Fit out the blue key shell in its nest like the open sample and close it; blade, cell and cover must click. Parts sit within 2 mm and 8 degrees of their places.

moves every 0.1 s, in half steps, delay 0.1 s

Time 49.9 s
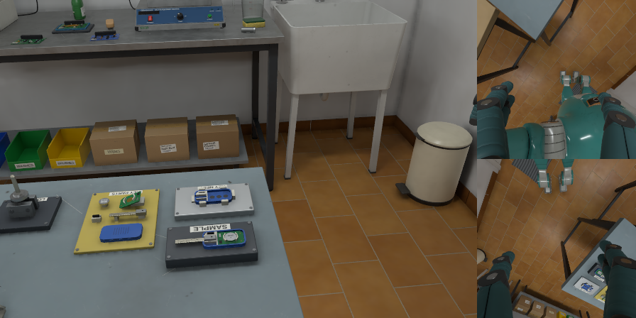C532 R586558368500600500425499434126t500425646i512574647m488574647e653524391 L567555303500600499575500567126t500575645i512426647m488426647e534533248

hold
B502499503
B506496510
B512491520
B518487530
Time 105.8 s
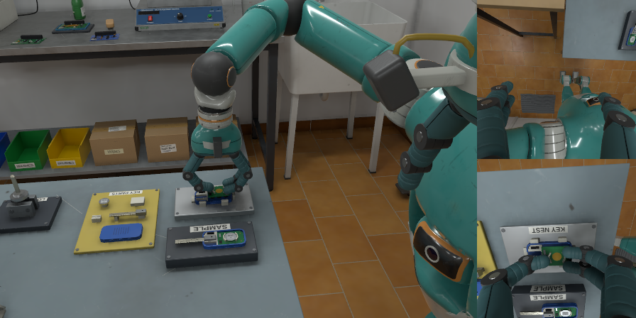C532 R491625413500600499599500510016t500482629i512516630m488516631e529556477 L540555302501600500491500600126t500575645i512426647m488426647e565533242

R500504500499500496500
R500504498499500494500t500505497
R500504498497500492500
R500504500
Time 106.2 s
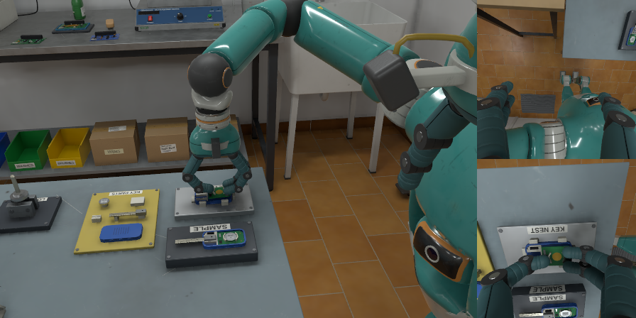C532 R491625412504600498599496510016t500482629i512516630m488516631e528557476 L540555302501600500491500600126t500575645i512426647m488426647e565533242

R500504500499502496500
R500504500
R500504500500500498500
R500502502
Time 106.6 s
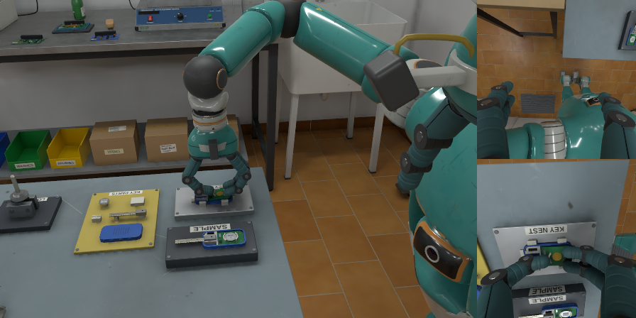C532 R491626412506600497599494509016t500483629i512516631m488516631e527557476 L540555302501600500491500600126t500575645i512426647m488426647e565533242

R497502504
R497502504504500501500
R498500502510500501500
R496500499512500504500
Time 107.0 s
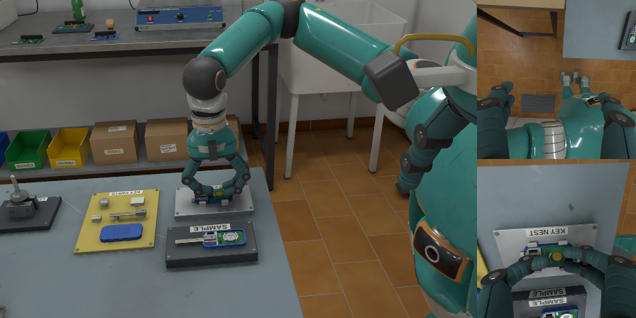C532 R491627413506600500599494509016t500483629i512516631m488516631e526557475 L540555302501600500491500600126t500575645i512426647m488426647e565533242

R496502499509500505500
R500502500503500506500
R500502500499500506500
R500502498497500504500
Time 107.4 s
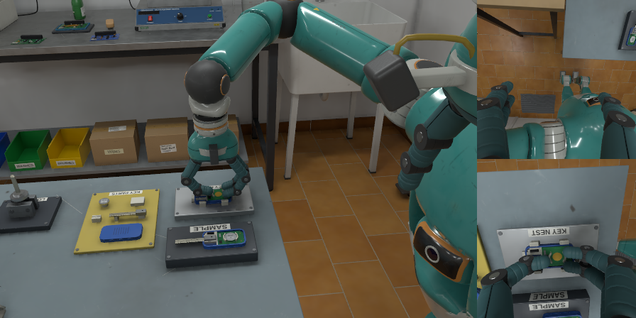C532 R490627413502600504600498509016t500483629i512517631m488517631e526557474 L540555302501600500491500600126t500575645i512426647m488426647e565533242

R501502496495500503500
R502502498495500505500
R504502501495500505500
hold
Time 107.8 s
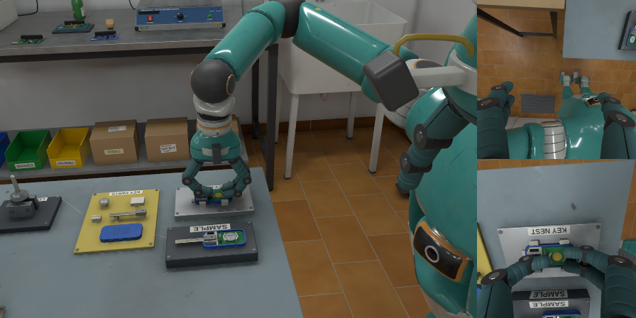C532 R490627413499600501600501509016t500483629i512517631m488516631e527557476 L540555302501600500491500600126t500575645i512426647m488426647e565533242

hold
hold
Rt500502499i500498499m500498499
Rt500500499i500499500m500499500
R500498500t500498500i500502500m500502500
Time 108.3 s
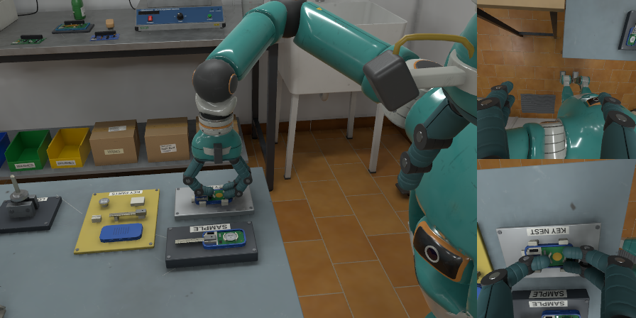C532 R491627413499600501600501509017t500483629i512516630m488516631e528557476 L540555302501600500491500600126t500575645i512426647m488426647e565533242

R500494500
R498490500
R496484501500506500500
R490484501500516500500e501488496
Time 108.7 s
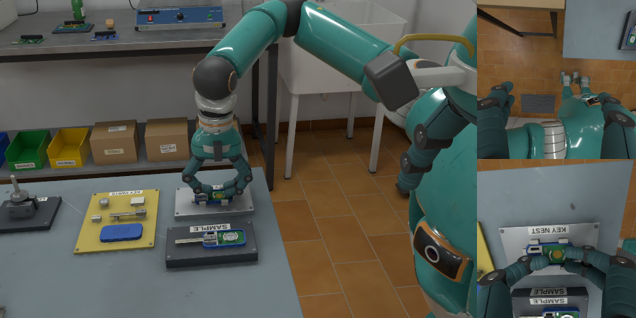C532 R490626413499600501600501509020t500481629i512518631m488518631e528557476 L540555302501600500491500600126t500575645i512426647m488426647e565533242

R482488499500528500500e495490491
R474492498500542500500e490494486
R466496497500554498500t500500501e486498486
R460498496498566498500e482498481
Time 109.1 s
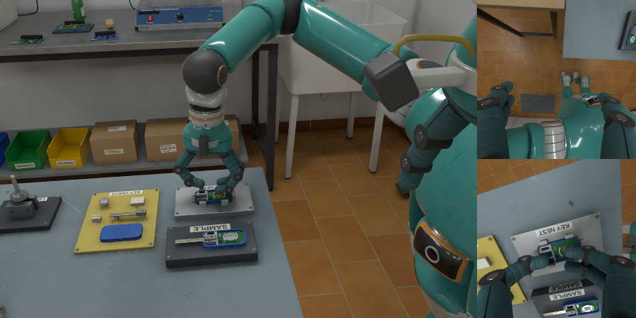C532 R486623413499600501598501483020t500481629i512518631m488518631e527555475 L540555302501600500491500600126t500575645i512426647m488426647e565533242

R454500498498574500500
R448502497500582500500
R446502496500590500500
R442500496500596502500e476496468
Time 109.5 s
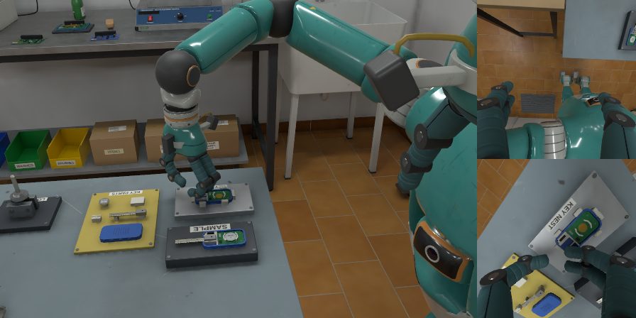C532 R475623412500600500572500431020t500481630i512518631m488518631e522555470 L540555302501600500491500600126t500575645i512426647m488426647e565533242

R440500498500598502500e475494464
R438498495500600502500e475500464
R438500495500602500500e473502460
R438500497500600500500e474502458
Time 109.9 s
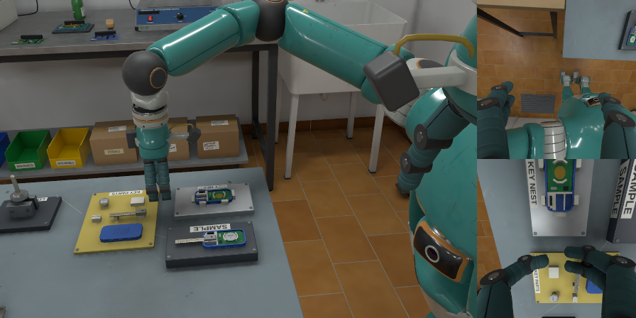C532 R462623411500600500504500400020t500481630i512518631m488518631e517555463 L540555302501600500491500600126t500575645i512426647m488426647e565533242

R440500498500598502500e474500456
R444502496500594502500
R446500496500590502500
R450500497500584500500
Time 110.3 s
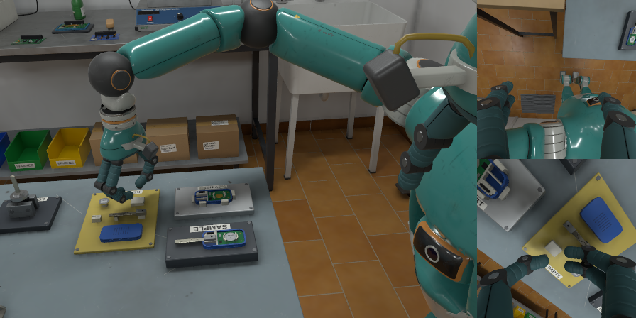C532 R448623411500600500436500423020t500481630i512518631m488518631e511556453 L540555302501600500491500600126t500575645i512426647m488426647e565533242

R454500498500576500500
R460500496500566502500e483504459
R468502498502554502500
R476504499502540502500
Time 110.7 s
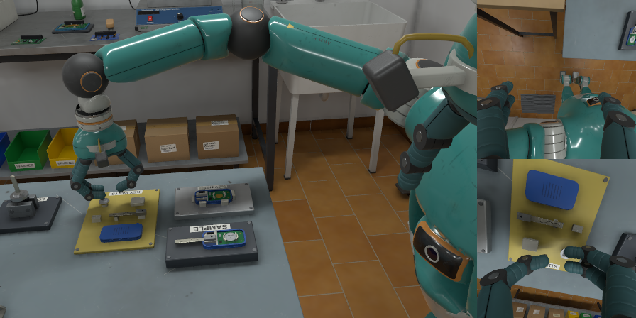C532 R438623410500600500404500473020t500481630i512518631m488518631e506558442 L540555302501600500491500600126t500575645i512426647m488426647e565533242

R484508500500528500500
R490508501500516500500
R496506499
R498504500
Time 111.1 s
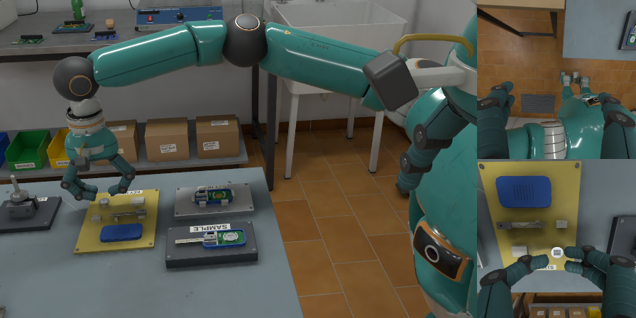C532 R436625410500600500401500487020t500481630i512518631m488518631e504560439 L540555302501600500491500600126t500575645i512426647m488426647e565533242

R500502500
hold
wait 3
R500502500
R500504500498502500500
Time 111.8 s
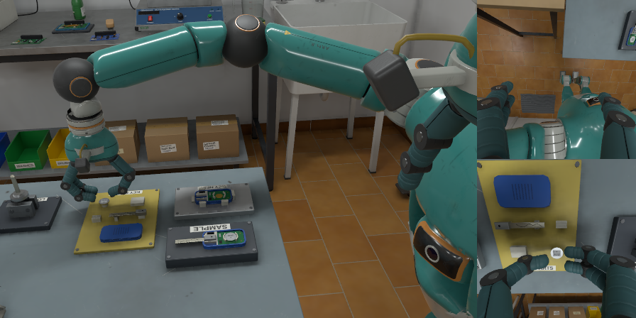C532 R436625410499600500401500486020t500481630i512518631m488518631e504560439 L540555302501600500491500600126t500575645i512426647m488426647e565533242

R500508500498504500500
R500510500500504500500
R500512500
R500512500
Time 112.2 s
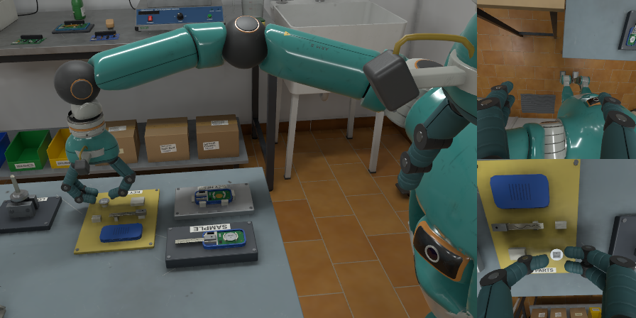C532 R436626410499600500401499488020t500481630i512518631m488518631e504561439 L540555302501600500491500600126t500575645i512426647m488426647e565533242

R500508500
R500506500
hold
hold
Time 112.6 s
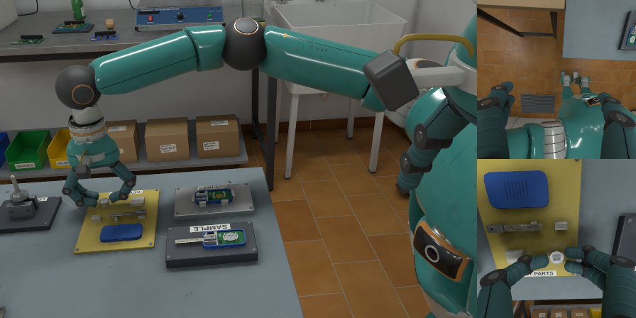C532 R436628410500600500401500489020t500481630i512518631m488518631e504562439 L540555302501600500491500600126t500575645i512426647m488426647e565533242

hold
Rt500505500i500495500m500494500
hold
Ri500495500
Rt500503500i500495500m500494499
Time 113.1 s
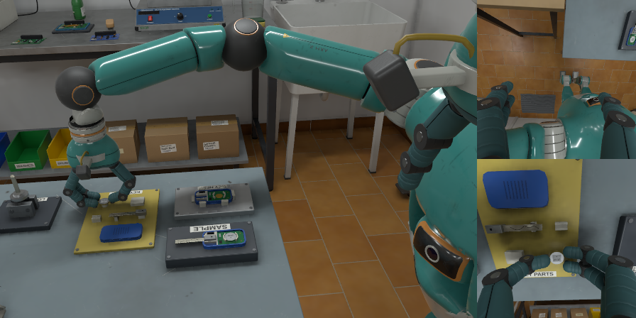C532 R436629410500600500401500489012t500485630i512515631m488514631e504562439 L540555302501600500491500600126t500575645i512426647m488426647e565533242

Rt500501500i500495500m500494499
Rt500499499i500499499m500499499
Rt500501498i500499499m500498499
Rt500503497i500499498m500498498
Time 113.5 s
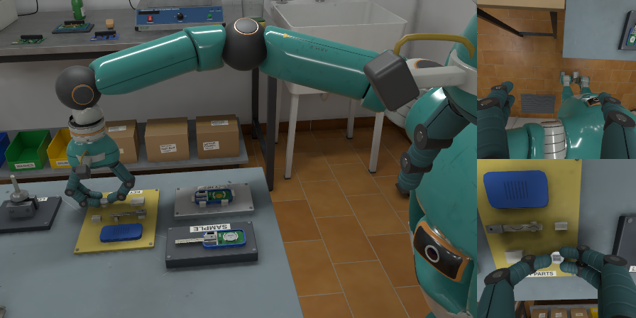C532 R436628410499600500401499489010t500485630i512512631m488511631e504562439 L540555302501600500491500600126t500575645i512426647m488426647e565533242

Rm500499499
Rt500504498i500497499m500497499
hold
hold
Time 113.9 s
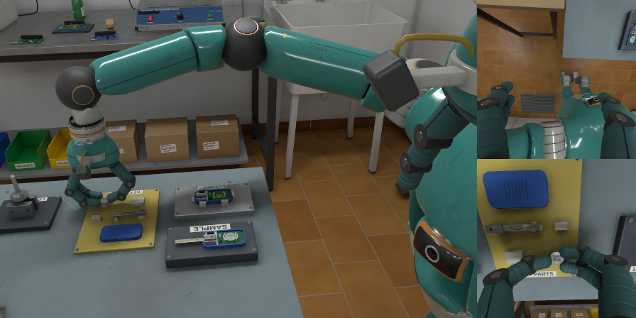C532 R436628410500600500401500489010t500485629i512512630m488512631e504562439 L540555302501600500491500600126t500575645i512426647m488426647e565533242

R500494500
R502488500
R508482499
R518480501
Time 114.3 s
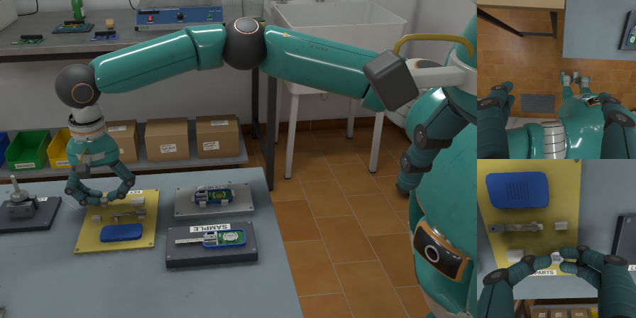C532 R436627410499600500401499489009t500485629i512512630m488511631e504561439 L540555302501600500491500600126t500575645i512426647m488426647e565533242

R540480504e521466537
R564484505
R584492506500502498500
R598498506
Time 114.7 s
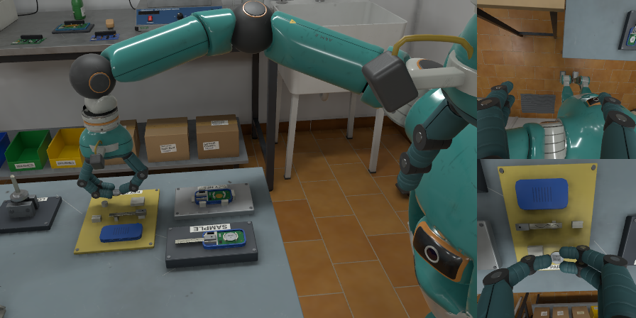C532 R447623411499600500401499489009t500485629i512512630m488511631e511553452 L540555302501600500491500600126t500575645i512426647m488426647e565533242

R606500507e549476571
R612500508e551476566
R610500505e552480560
R604500504498500500500
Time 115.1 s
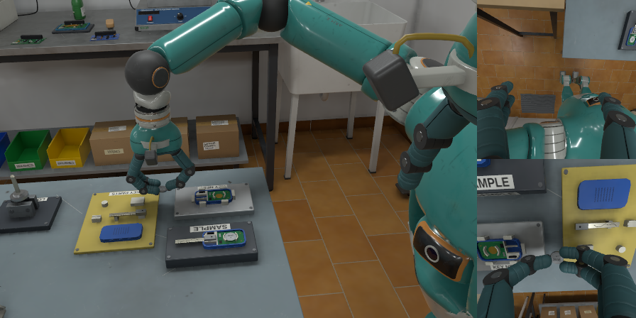C532 R470623412499600500401499490009t500485629i512512630m488511631e522548466 L540555302501600500491500600126t500575645i512426647m488426647e565533242

R590502506
R574504506500502498500
R548506503
R528508500
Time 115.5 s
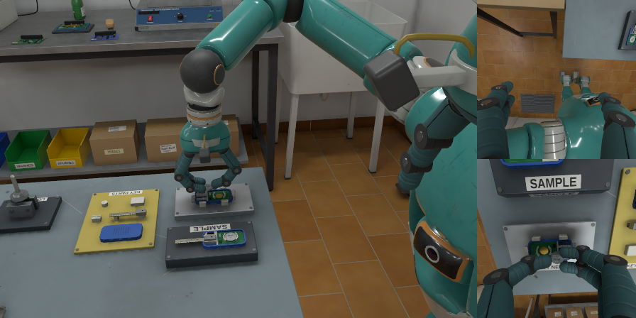C532 R487623413499600499400499490009t500485629i512512630m488511631e529548473 L540555302501600500491500600126t500575645i512426647m488426647e565533242

R512506500
R502504500
hold
hold
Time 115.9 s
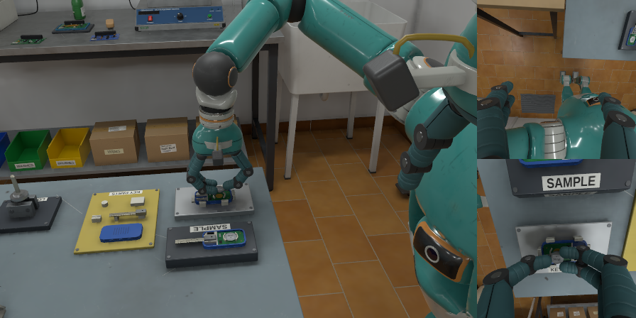C532 R491625413500600499400499491009t500485629i512512630m488511631e530549475 L540555302501600500491500600126t500575645i512426647m488426647e565533242

R500500500
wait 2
R500502500
R500504500500498500500
R500506498
R500506498500498502500
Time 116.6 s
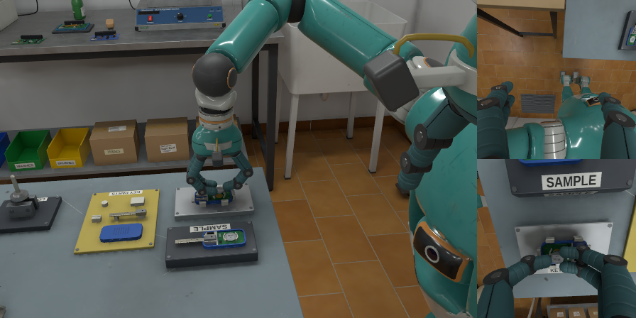C532 R491625413500600499400500490009t500485629i512512630m488511631e530549475 L540555302501600500491500600126t500575645i512426647m488426647e565533242

R500506500
R500506500
hold
hold
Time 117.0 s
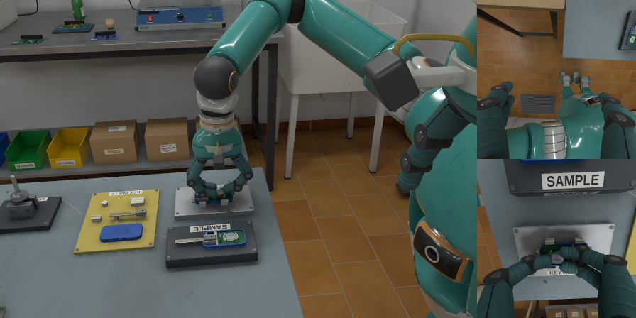C532 R491626413499600499401499489009t500485629i512512630m488511631e529549475 L540555302501600500491500600126t500575645i512426647m488426647e565533242

hold
R500502500
R500502502
hold
hold
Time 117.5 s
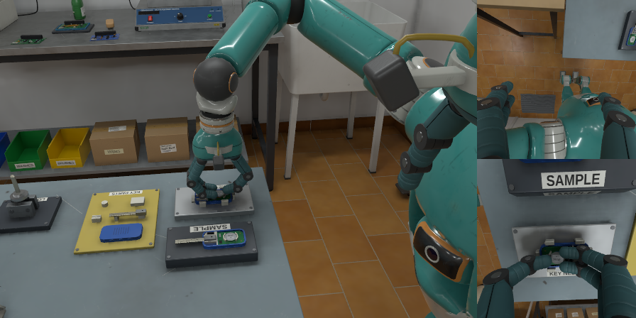C532 R491627413499600499401499489009t500485629i512512630m488511631e529549475 L540555302501600500491500600126t500575645i512426647m488426647e565533242

R500502500
hold
hold
hold
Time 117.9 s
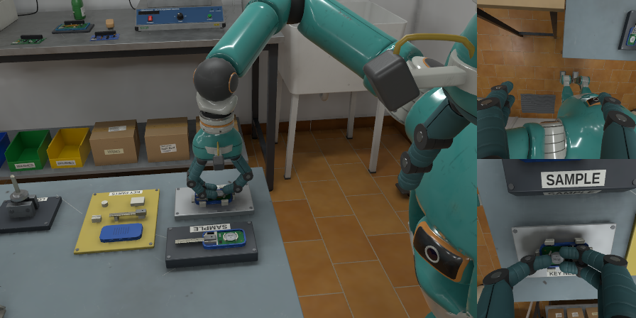C532 R491627413499600499401499489009t500485629i512512630m488511631e529550475 L540555302501600500491500600126t500575645i512426647m488426647e565533242

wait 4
Rt500503499i500498499
Rt500501500i500499500m500499500
Rt500499500i500501500m500501500
Rt500498500i500502500m500502500
Rt500496500i500504500m500504500
